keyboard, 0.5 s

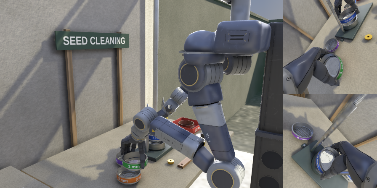R 72 469 1170, 0 100 0, -94 0 34, 96, tips 14 -10 124, 22 105 124, 4 102 126, -13 99 122, -28 97 106. L -21 466 895, 0 100 0, 43 0 -90, 96, tips 15 10 123, 21 -103 125, 4 -100 126, -12 -97 122, -27 -96 107. Base. Camera 561, 0 21 98, 100 0 0

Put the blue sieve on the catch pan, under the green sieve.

R> a27 s23 x12 thumb 1 -1 0 index -1 0 0 L> x14 B -9 -34 -0.1
